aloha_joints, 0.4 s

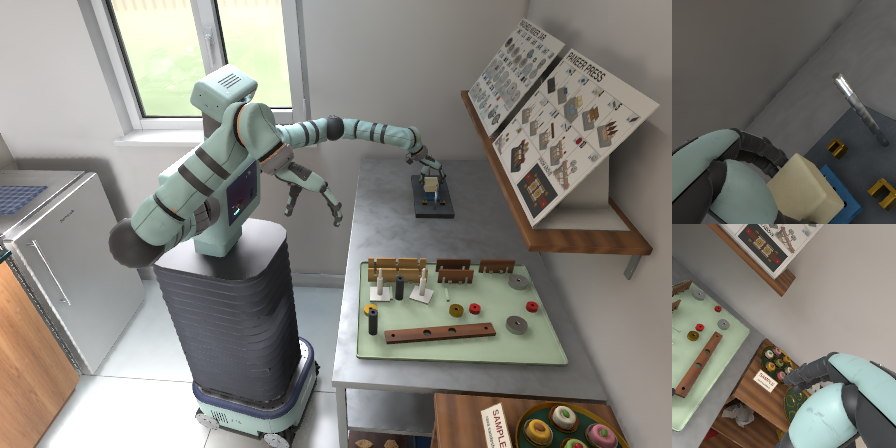R joints 113 92 -58 100 137 -118 77, 455 -326 436, 0 0 -100, 100 0 0, 81, tips 13 -10 103, 18 89 104, 3 90 105. L joints 60 74 -49 70 88 -63 42, 624 486 84, 0 0 -100, -98 -21 0, 47, tips 13 -9 105, 20 -69 105, 5 -68 105. Torso joints 232. Base. Camera 706 -945 874, -26 78 -57, 96 29 -4
[1.039, 1.284, -0.852, 1.214, 1.529, -1.091, 0.731, 0.58, 0.013, -0.009, 0.105, 0.020, -0.069, 0.105, 0.005, -0.068, 0.105, 1.974, 1.604, -1.008, 1.744, 2.386, -2.060, 1.340, 1.00, 0.013, -0.010, 0.103, 0.018, 0.089, 0.104, 0.003, 0.090, 0.105, 0.232, 0.000, 0.000, 0.000]

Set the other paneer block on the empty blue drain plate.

[1.035, 1.238, -0.858, 1.164, 1.496, -1.055, 0.702, 0.39, 0.013, -0.015, 0.105, 0.020, -0.067, 0.105, 0.005, -0.065, 0.105, 1.975, 1.606, -1.008, 1.745, 2.387, -2.061, 1.341, 1.00, 0.013, -0.010, 0.103, 0.018, 0.089, 0.104, 0.003, 0.090, 0.105, 0.232, 0.000, 0.000, 0.000]
